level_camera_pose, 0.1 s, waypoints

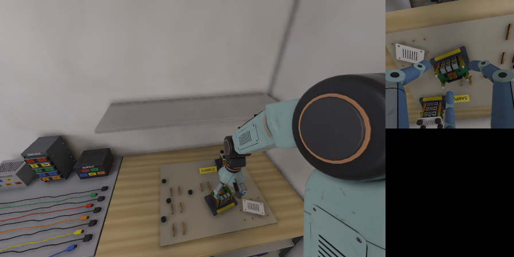R 147 579 378, 0 100 1, -89 0 46, 80, tips 0 -48 147, 42 24 147, -41 24 147. Base. Camera 734, 0 56 83, 100 0 0
R537645345500600501411500546080t500500500i500500500m500500500 B500500500

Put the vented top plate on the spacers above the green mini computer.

R552653345500600501410500543081m500501500 B501499500
